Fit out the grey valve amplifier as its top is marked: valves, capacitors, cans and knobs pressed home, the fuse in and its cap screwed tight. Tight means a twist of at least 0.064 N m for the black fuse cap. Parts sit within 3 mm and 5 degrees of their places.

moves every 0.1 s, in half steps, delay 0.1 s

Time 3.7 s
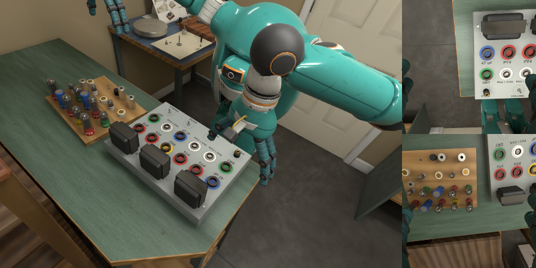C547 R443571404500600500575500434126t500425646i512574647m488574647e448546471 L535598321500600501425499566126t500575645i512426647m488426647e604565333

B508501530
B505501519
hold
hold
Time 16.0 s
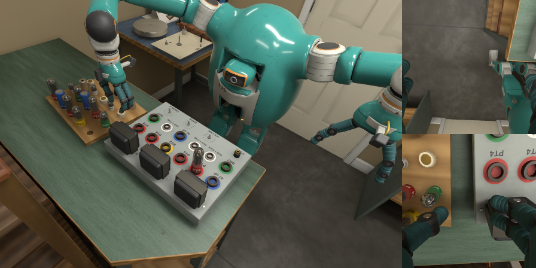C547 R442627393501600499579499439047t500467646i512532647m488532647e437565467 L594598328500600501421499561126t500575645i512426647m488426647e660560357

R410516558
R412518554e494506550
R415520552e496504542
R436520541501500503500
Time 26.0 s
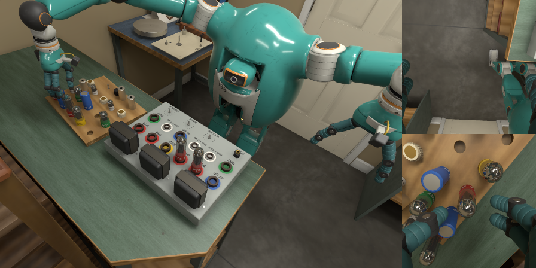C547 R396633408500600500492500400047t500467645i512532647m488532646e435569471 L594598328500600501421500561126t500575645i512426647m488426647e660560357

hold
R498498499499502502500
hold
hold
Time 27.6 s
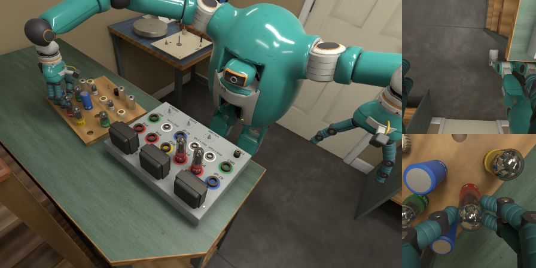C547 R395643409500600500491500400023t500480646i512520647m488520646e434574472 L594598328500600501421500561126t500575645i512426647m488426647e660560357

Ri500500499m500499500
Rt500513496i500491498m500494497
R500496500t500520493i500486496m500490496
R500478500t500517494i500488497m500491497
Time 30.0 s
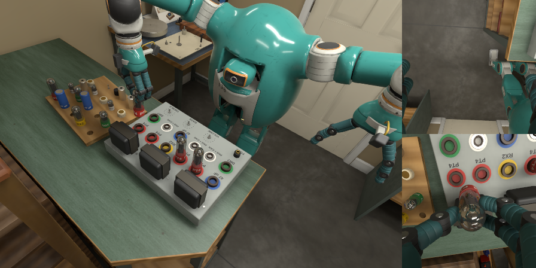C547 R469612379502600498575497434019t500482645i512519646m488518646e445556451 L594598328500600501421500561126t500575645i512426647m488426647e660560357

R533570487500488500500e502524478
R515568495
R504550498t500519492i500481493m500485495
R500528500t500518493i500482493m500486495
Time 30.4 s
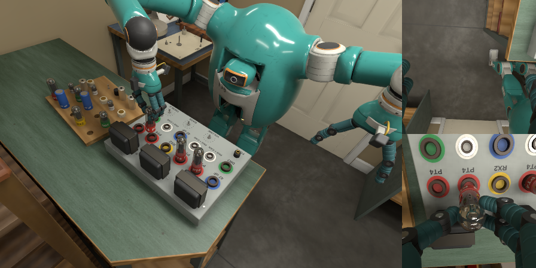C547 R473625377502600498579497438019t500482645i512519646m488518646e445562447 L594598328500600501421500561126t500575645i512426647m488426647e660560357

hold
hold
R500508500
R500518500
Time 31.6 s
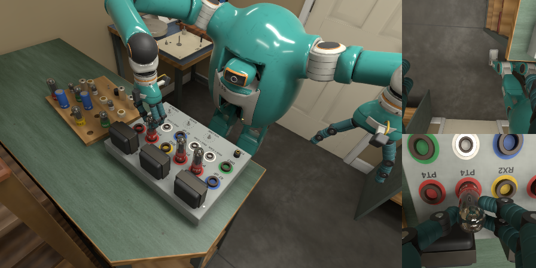C547 R473632377502600497579496438018t500482644i512518646m488517645e444565447 L595598328500600501421500561126t500575645i512426647m488426647e660560357

R499512502
R502502501
R502502501
R502502501
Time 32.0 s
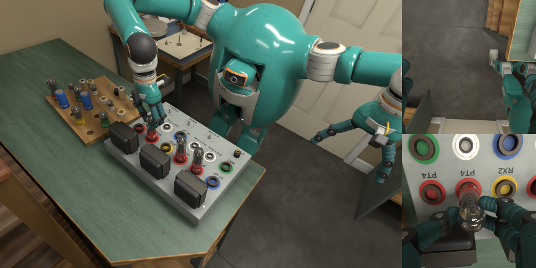C547 R473632377503600498579496438018t500482644i512519646m488517646e444565447 L594598328500600501421500561126t500575645i512426647m488426647e660560357

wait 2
R500502500t500520491i500483494m500485494
R500500500t500507498i500494499m500495499
Rt500499500i500501500m500501500
Rt500498500i500502500m500502500
R500496500t500497500i500503500m500503500
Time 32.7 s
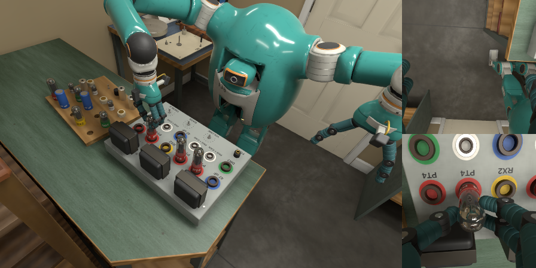C547 R473631377503600498579496438022t500480645i512520646m488519646e444565447 L595598328500600501421500561126t500575645i512426647m488426647e660560357

R500488500t500497500i500504500m500504500
R500468500t500488500i500511500m500512500e505478503
R496452502m500510500
R485446510i500507500
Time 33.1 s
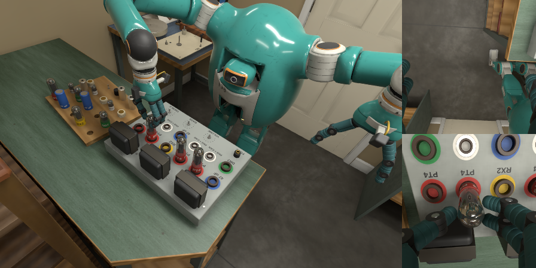C547 R473627377503600498579496438037t500473645i512527646m488527646e445562448 L594598328500600501421500561126t500575645i512426647m488426647e660560357

R466452517t500496500m500503500
R439468531500502500500
R417488541502502501500
R405504550502504501500e476504563
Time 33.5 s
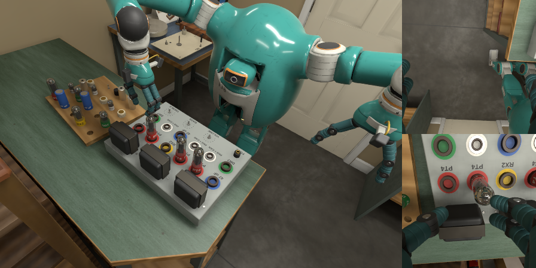C547 R464618382503600498578497438047t500467645i512532646m488531646e441560457 L595598328500600501421499561126t500575645i512426647m488426647e660560357

R402512551e479504562
R403516549
R404516548502502501500
R404514548501504503500
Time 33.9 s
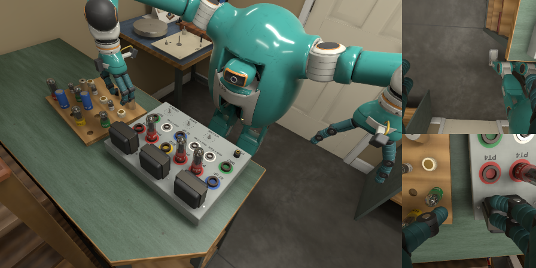C547 R443621393502600498577497436047t500467645i512532646m488531646e437562470 L594598328500600501421499561126t500575645i512426647m488426647e660560357

R405516550
R402516551502504501500e494508541
R403514549e497506533
R404514548e497508528
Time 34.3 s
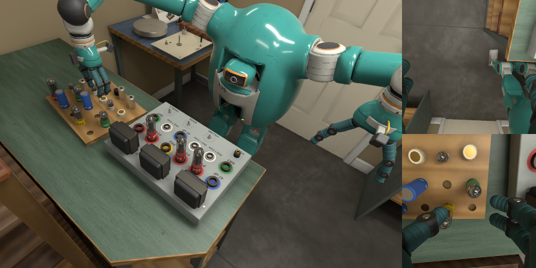C547 R422623404502600499575498434047t500467645i512532646m488531646e435564478 L594598328500600501421500561126t500575645i512426647m488426647e660560357

R403518549501504503500
R403516549
R403512549499504502500
R403516549
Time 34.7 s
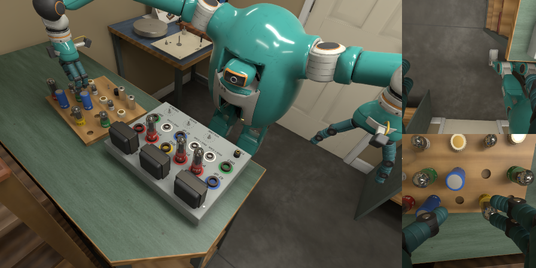C547 R401627415501600499574499433047t500467645i512532646m488531646e434568482 L594598328500600501421500561126t500575645i512426647m488426647e660560357

R404516548502502501500
R407516547502502501500e500518477
R412518545501504503500e499518467
R430520535e500520465
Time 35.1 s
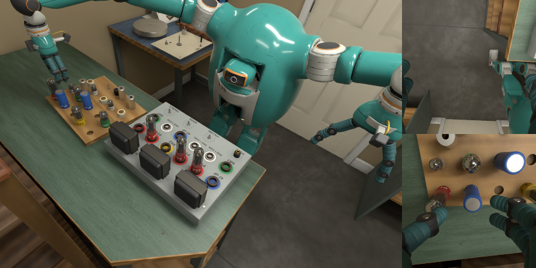C547 R381630426501600500573499431047t500467645i512532646m488531646e434572477 L594598328500600501421500561126t500575645i512426647m488426647e660560357

R452520522
R474514512
R491502504
hold
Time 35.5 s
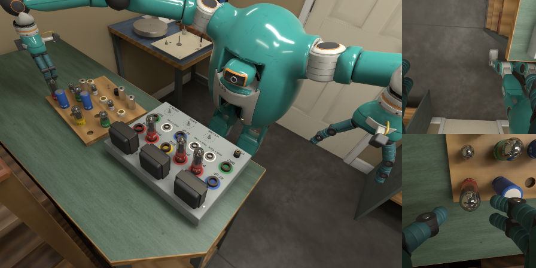C547 R372633430500600500572500431047t500467645i512532646m488531646e434575472 L594598328500600501421500561126t500575645i512426647m488426647e660560357

hold
R504518498t500503500i500496500m500497500
R504536498t500504500i500495500m500496500
R503540499
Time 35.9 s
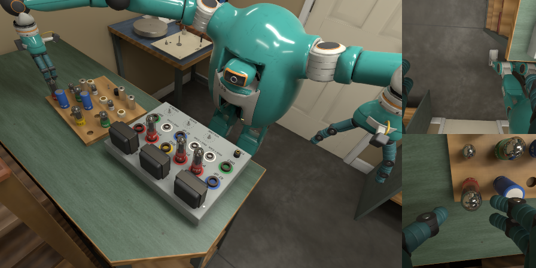C547 R372636430500600500572500431045t500468645i512530646m488530646e434577473 L595598328500600501421500561126t500575645i512426647m488426647e660560357

R500532500t500504500i500495500m500496500
R500526500t500504500i500495500m500496500
R500520500t500504500i500495500m500496500
R500512500t500504500i500495500m500496500
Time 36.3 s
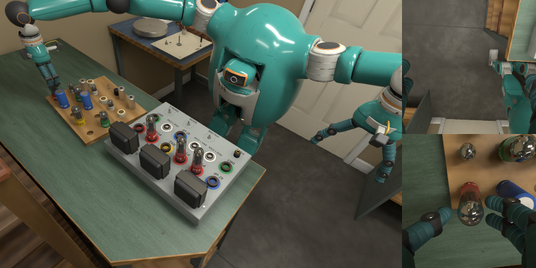C547 R373642430500600500572500431035t500473645i512524646m488526646e433579473 L594598328500600501421500561126t500575645i512426647m488426647e660560357

Rt500504500i500495500m500496500
Rt500504500i500495500m500496500
Rt500504500i500495500m500496500
Rt500504500i500501500m500496500
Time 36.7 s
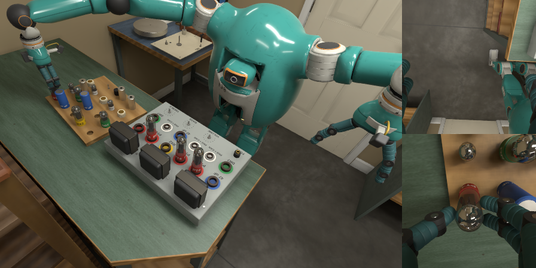C547 R373643430500600500572500431026t500477645i512519647m488521646e433580473 L594598328500600501421500561126t500575645i512426647m488426647e660560357

Rt500499501i500501500m500496501
Rt500498500m500496500
Rt500504499i500495499m500498500
R500496500t500515495i500488496m500491496
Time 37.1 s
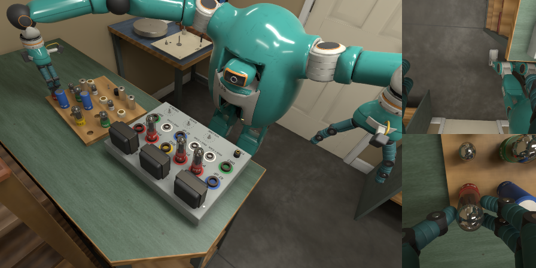C547 R373643430500600500572500431025t500477646i512521647m488517647e433579473 L594598328500600501421500561126t500575645i512426647m488426647e660560357

R500476500
R500452500t500515494i500487495m500490495
R505428499t500517493i500485495m500488496
R512412496500498500500t500520492i500483494m500486495
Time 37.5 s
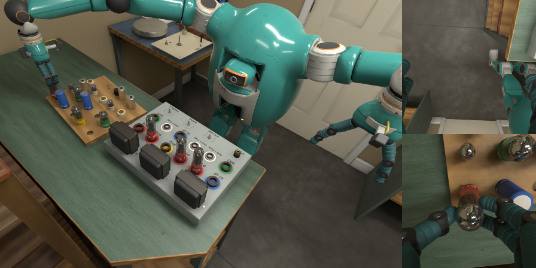C547 R373637430500600500572500431020t500480645i512519646m488516645e434576474 L594598328500600501421500561126t500575645i512426647m488426647e660560357

R533416484500490500500t500522490i500481493m500485494e506452513
R557434471501482498500t500525488i500479491m500483493e508454526
R578456463501478498500t500526487i500478490m500482492
R590478458501474498500
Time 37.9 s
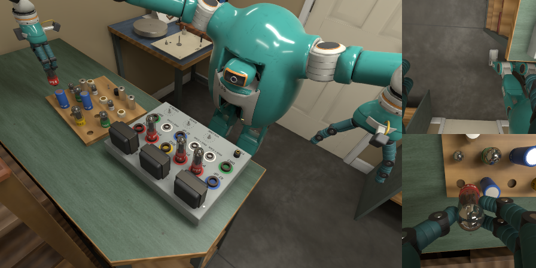C547 R381620426500600500578500437019t500481645i512519646m488516646e435567478 L594598328500600501421500561126t500575645i512426647m488426647e660560357

R594488456498472499500t500525488
R595496454498474499500
R595500454501474498500e504488500
R593498453499472497500
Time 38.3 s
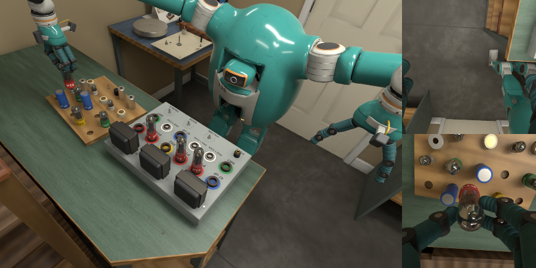C547 R402618416500600500589500454019t500481644i512519646m488516645e435564482 L594598328500600501421500561126t500575645i512426647m488426647e660560357

R594498451499472497500t500523489i500479491m500484493
R595504454501472498500t500520491i500481492m500486494
R595500454498472499500t500517493i500483494m500488496
R593496453498474499500e505490468
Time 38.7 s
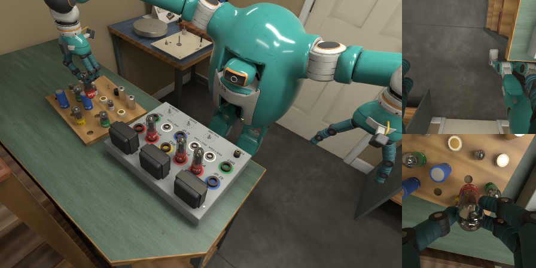C547 R422618406501600500596499474019t500481644i512519646m488516645e436563478 L594598328500600501421500561126t500575645i512426647m488426647e660560357

R595498454499474497500e507486460
R595498454499472497500
R593502453499472497500
R592504455498474499500
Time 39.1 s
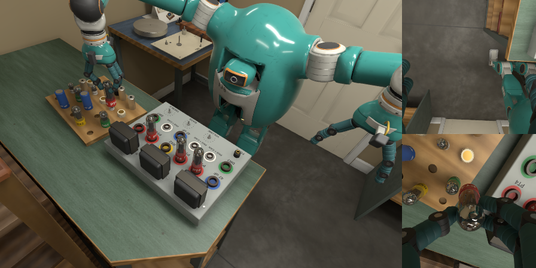C547 R442618396502600500600498494019t500481645i512519646m488516646e437561469 L594598328500600501421500561126t500575645i512426647m488426647e660560357

R585518460500476500500
R573528464500478500500
R547538477499486497500e506512466
R520540491e501510487
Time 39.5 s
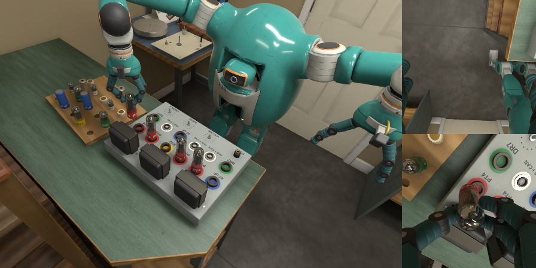C547 R460623387502600500599498511019t500481645i512519646m488516646e439563459 L595598328500600501421500561126t500575645i512426647m488426647e660560357

R504526498500498500500
R500508500
hold
hold
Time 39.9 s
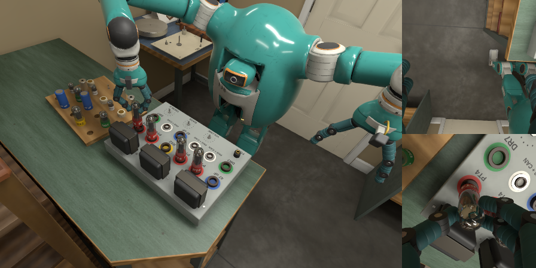C547 R461627386502600500599498512019t500481645i512519646m488516646e439564458 L594598328500600501421500561126t500575645i512426647m488426647e660560357

R502504501
R502508501
R502512501
R500516500
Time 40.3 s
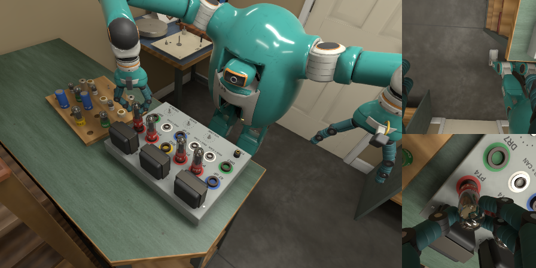C547 R461628387502600500599498512019t500481645i512519646m488516646e439565458 L594598328500600501421500561126t500575645i512426647m488426647e660560357

R500518500
R500522500t500519492i500482493m500487495
R499528502t500521491i500480492m500485494
R499530502t500524489i500478491m500483493
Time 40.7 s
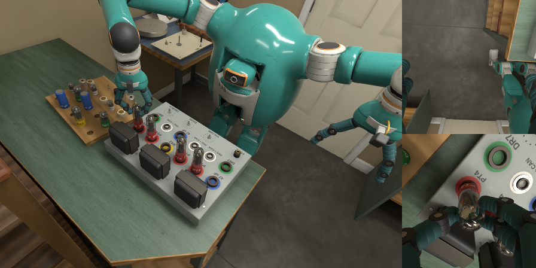C547 R461631386502600499599498512019t500481644i512519646m488516646e439566458 L595598328500600501421500561126t500575645i512426647m488426647e660560357

R499528502501500498500t500525487m500482492
Rt500525488
R501508503
R501498503
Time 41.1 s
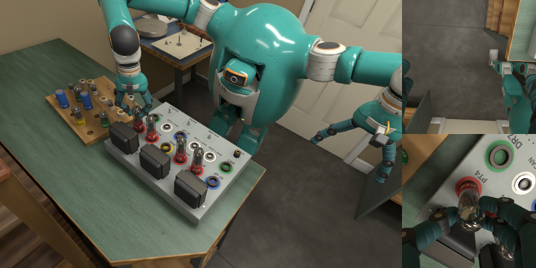C547 R461632386502600499599498512018t500481644i512519646m488515645e439567458 L595598328500600501421500561126t500575645i512426647m488426647e660560357

R501498503
R501498503
Rt500523490i500480493m500485494
Rt500525488i500478492m500483493
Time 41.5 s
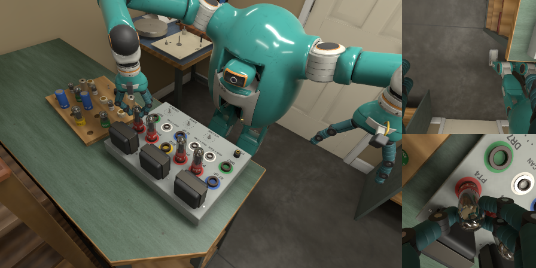C547 R461632387503600500599497512019t500481644i512519646m488515645e439567458 L594598328500600501421500561126t500575645i512426647m488426647e660560357

Rt500520492i500483494m500487495
R500498500t500507497i500494498m500495498
Rt500499500i500501500m500501500
Rt500498500i500502500m500502500
R500498500t500497500i500503500m500503500
R500494500t500497500i500504500m500504500
R499488502t500488500i500510500m500514500
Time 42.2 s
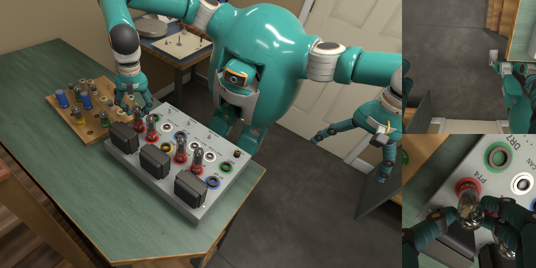C547 R461631387503600500599497512025t500478644i512522646m488518646e439566458 L594598328500600501421500561126t500575645i512426647m488426647e660560357

R499470502t500490501m500513501
R497454501500502500500i500507500
R482450503500508500500
R461458507502516501500
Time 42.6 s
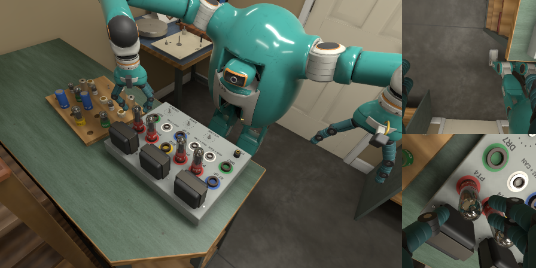C547 R460624387503600499599497511046t500468645i512531647m488531647e439563459 L594598328500600501421500561126t500575645i512426647m488426647e660560357

R437478511502526501500e497488524
R422500514502532501500e495496525
R413516518502534501500e492506525
R413526518502536501500
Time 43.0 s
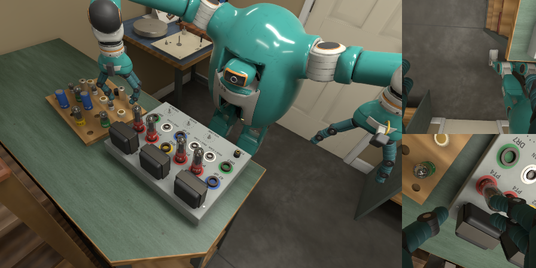C547 R446620390502600500600498491047t500467645i512532647m488532647e438563464 L594598328500600501421500561126t500575645i512426647m488426647e660560357

R412526515499536502500
R414528516499536502500
R413528518501536503500
R414530516501534503500
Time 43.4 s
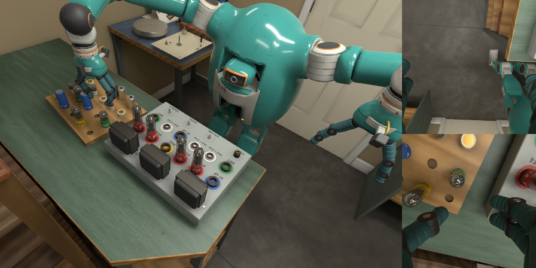C547 R427626393502600500594498465047t500467645i512532647m488532647e436566467 L594598328500600501421500561126t500575645i512426647m488426647e660560357

R414532516501534503500
R419534515499534502500e497516493
R437536511500526500500e499514490
R458532508500516500500
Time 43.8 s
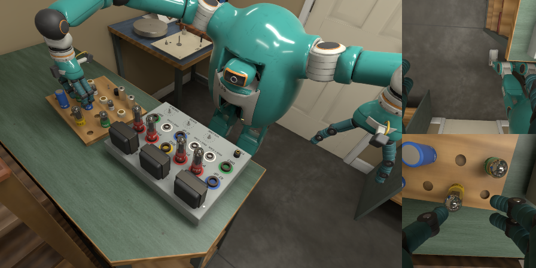C547 R409633397501600500582499442047t500467645i512532647m488532647e436570466 L594598328500600501421500561126t500575645i512426647m488426647e660560357

R479520504501508503500
hold
hold
hold
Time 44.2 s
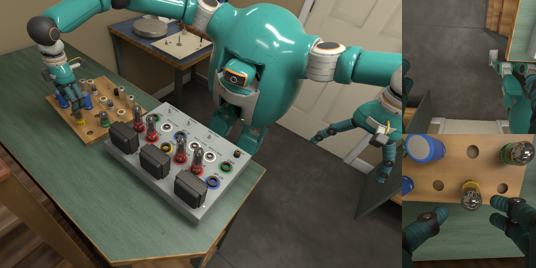C547 R405637398500600500579500438047t500467645i512532647m488532647e436572466 L594598328500600501421500561126t500575645i512426647m488426647e660560357

R503518499t500504500i500496500m500496500
R505534499t500505500i500495500m500495500
R504540500t500505500i500495500m500495500
R503534499498500499500t500505500i500495500m500495500
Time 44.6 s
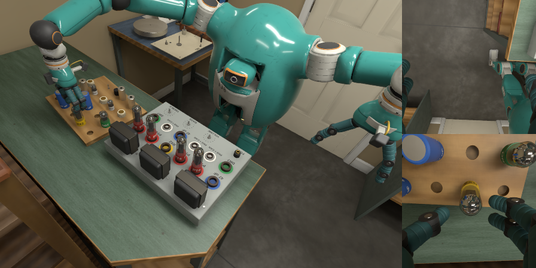C547 R406641398500600500579501439040t500471645i512528647m488528647e435574466 L594598328500600501421500561126t500575645i512426647m488426647e660560357

R500526500t500505500i500495500m500495500
R500518500t500505500i500495500m500495500
R500510500t500505500i500495500m500495500
Rt500505500i500495500m500495500
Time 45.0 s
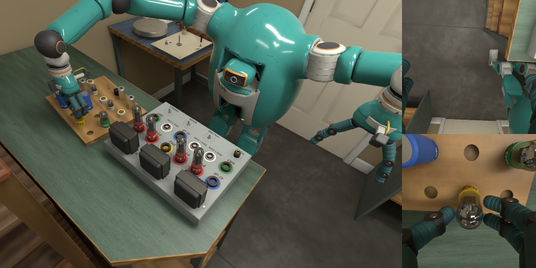C547 R406646398500600500579500438029t500477645i512523647m488523647e435576466 L594598328500600501421500561126t500575645i512426647m488426647e660560357

Rt500505500i500495500m500495500
Rt500501500i500495500m500495500
Rt500505498i500496499m500497499
Rt500516494i500489496m500489496
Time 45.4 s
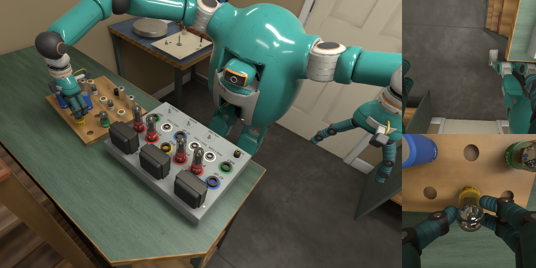C547 R406646398500600500579500438023t500479646i512519647m488519647e435576466 L594598328500600501421500561126t500575645i512426647m488426647e660560357

Rt500526487i500482492m500482492
Rt500528486i500479491m500479491
R500496500t500528486i500478491m500479491
R500478500t500527487
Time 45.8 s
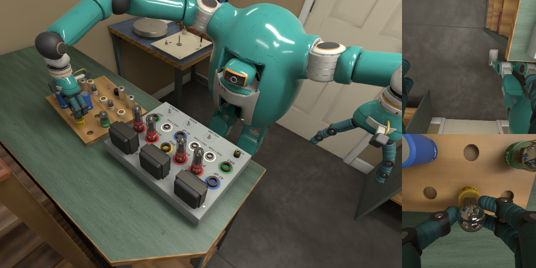C547 R406646398500600500579500438019t500482644i512518646m488518646e435576466 L594598328500600501421500561126t500575645i512426647m488426647e660560357

R500454500
R502426501t500526487
R507410497500498500500e507458500
R525406489500492500500e510454494
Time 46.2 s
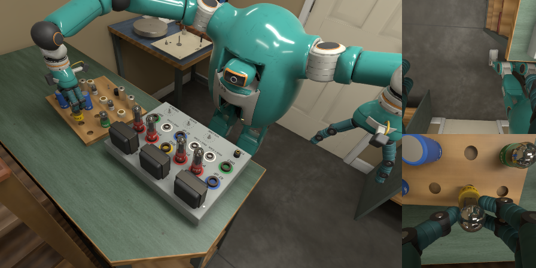C547 R407635398500600499579500439019t500482644i512518646m488518646e436570466 L594598328500600501421500561126t500575645i512426647m488426647e660560357

R547414484503486499500e512456491
R568430475501482498500
R584452469501478498500
R591462464500474500500
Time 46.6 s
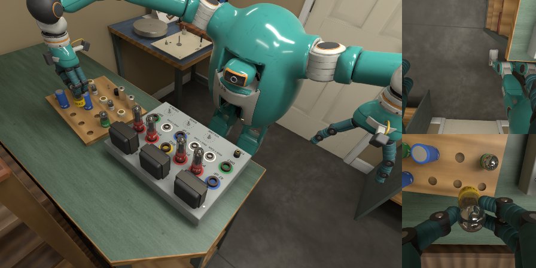C547 R418618393501600500585499448019t500482644i512518646m488518646e438563464 L594598328500600501421500561126t500575645i512426647m488426647e660560357

R593472465500472500500
R596474464499472497500
R596474464499474497500e518480466
R596474464501474498500e521478461
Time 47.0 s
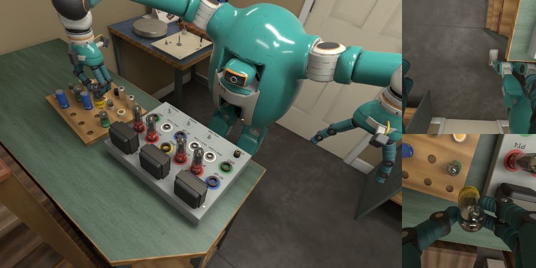C547 R438612385501600500594499466019t500482644i512518646m488518646e441559459 L594598328500600501421500561126t500575645i512426647m488426647e660560357

R596476464501472498500e523482458
R594480463499472497500e523488458
R594470463498474499500
R595476466499474497500
